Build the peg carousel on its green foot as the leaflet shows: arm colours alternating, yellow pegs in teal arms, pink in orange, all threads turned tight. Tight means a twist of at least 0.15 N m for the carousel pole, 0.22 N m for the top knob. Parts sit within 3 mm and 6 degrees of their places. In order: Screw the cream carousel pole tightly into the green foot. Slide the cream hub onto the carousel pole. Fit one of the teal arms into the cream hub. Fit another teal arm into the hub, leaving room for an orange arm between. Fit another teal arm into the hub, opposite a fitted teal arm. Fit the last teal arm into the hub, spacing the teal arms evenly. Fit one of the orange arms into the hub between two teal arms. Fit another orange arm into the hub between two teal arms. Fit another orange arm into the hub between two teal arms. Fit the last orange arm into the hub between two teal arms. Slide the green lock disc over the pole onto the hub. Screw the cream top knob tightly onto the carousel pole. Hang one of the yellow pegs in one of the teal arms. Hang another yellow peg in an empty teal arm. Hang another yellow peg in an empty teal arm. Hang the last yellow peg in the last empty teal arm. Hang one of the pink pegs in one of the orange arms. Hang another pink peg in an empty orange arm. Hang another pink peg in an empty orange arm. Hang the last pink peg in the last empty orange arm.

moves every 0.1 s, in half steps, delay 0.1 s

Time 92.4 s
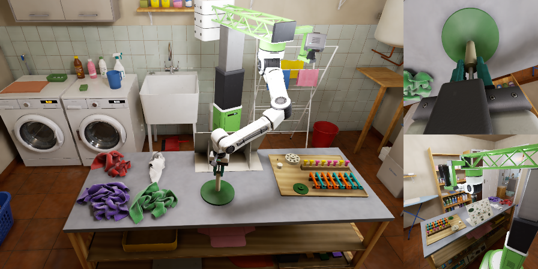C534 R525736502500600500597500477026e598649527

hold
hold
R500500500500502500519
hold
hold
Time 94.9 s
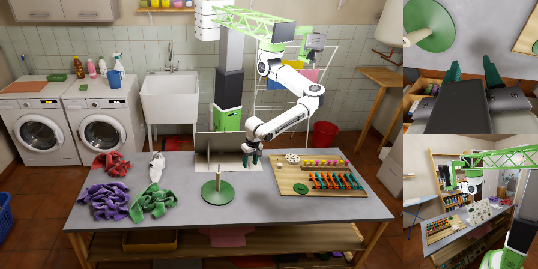C534 R564719502500600500593500538048e640636535

R618532542502404499500e595514568
R617534550502404499500e592516576
R613532558500404500500e585514582
R607532566500404500500e582516591
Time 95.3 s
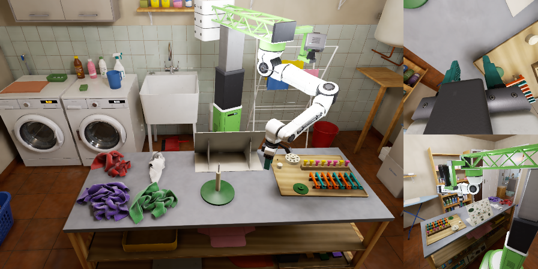C534 R594728512500600500536500593048e661639550

R604532574502404499500e576518599
R597532580502404499500e568522606
R591532586500404500500e560524615
R586532592500404500500e553524624
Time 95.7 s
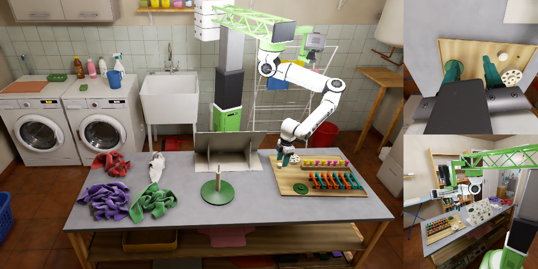C534 R614734525499600500474500597048e678643571

R580532598502404499500
R575532602502406499500
R570534606502408499500
R563536606499416498500
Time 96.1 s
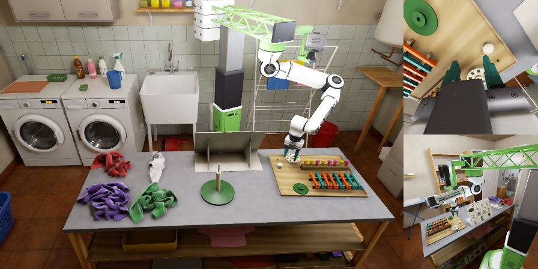C534 R634742548499600500412500548048e688649601

R550536597499438498500e498512625
R539534582502464499500
R525532553502484499500
R513528527
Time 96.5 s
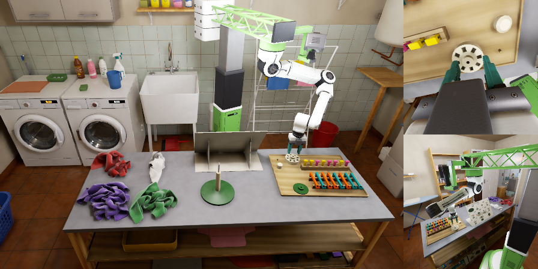C534 R645750569500600500400500503048e688652628

R505516509
R501506502500500500500
R498500501
hold
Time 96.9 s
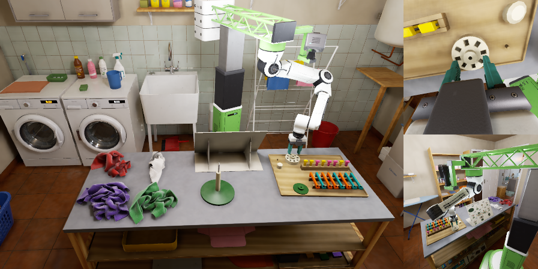C534 R647754572500600500400500500048e687654632

hold
hold
R502520499
R504540499
R502540499
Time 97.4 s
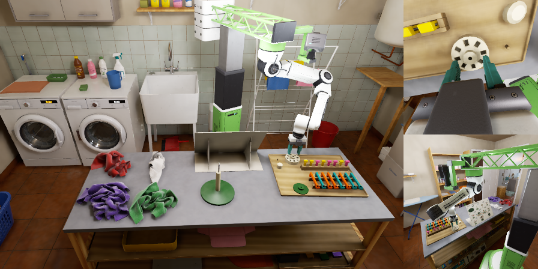C534 R647755572500600500400500500048e687655632

R500526500500500500471
R500514500
R500506500
R500502500
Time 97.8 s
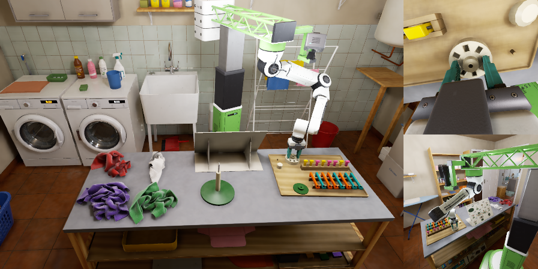C534 R647762572500600500400500500048e686659631

hold
hold
hold
hold
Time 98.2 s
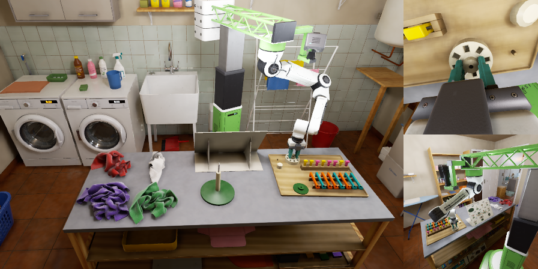C534 R647762572500600500400500500031e686659631

hold
R500480500
R500458500
R500442500
R494438494
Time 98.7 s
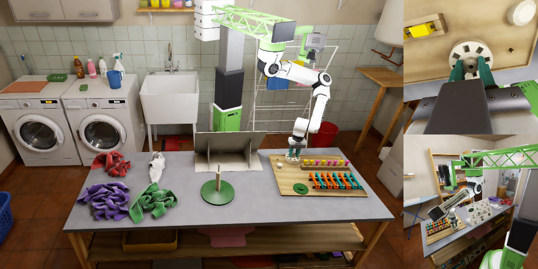C534 R647758572500600500400500500031e687657632

R478438471
R462440447500502500500
R448436431e508494413
R439430423500502500500e505492398
